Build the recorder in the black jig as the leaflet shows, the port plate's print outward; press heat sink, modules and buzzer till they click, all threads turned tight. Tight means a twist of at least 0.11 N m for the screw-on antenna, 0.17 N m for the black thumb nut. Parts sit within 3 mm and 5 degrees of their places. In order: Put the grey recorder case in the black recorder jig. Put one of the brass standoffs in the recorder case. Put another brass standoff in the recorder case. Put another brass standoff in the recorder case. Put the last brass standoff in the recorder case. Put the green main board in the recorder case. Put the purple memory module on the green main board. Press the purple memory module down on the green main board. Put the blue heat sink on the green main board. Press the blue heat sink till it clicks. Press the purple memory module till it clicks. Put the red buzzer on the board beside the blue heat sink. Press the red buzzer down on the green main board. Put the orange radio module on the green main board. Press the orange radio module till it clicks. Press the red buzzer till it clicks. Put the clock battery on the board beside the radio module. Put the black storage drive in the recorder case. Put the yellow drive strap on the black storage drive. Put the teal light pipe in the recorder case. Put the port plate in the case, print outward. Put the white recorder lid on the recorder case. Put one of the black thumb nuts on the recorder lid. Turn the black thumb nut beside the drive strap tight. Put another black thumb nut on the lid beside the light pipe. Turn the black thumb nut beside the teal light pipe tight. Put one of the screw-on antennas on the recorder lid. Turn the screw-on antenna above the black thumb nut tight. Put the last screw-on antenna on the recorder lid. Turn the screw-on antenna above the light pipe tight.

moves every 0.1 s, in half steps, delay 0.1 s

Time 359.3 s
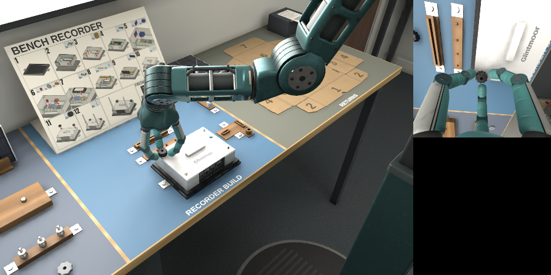C540 R472653419501600500544499410028t500478652i520511652m480511652e543586406

R500500502498392502500
R500500502498404502500
R498500502500442502500
R498500502502478502500
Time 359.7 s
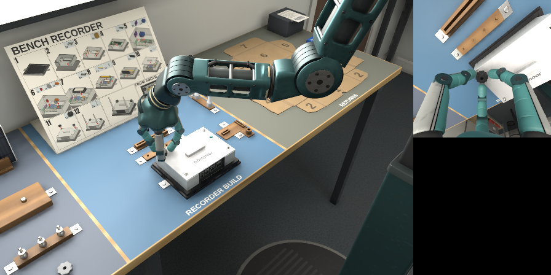C540 R472653419501600500592499461028t500478652i520511652m480511652e554589409

R500500500500496500500
hold
hold
Rt500503500i497498500m503499500
Rt500505500i496497500m504498500
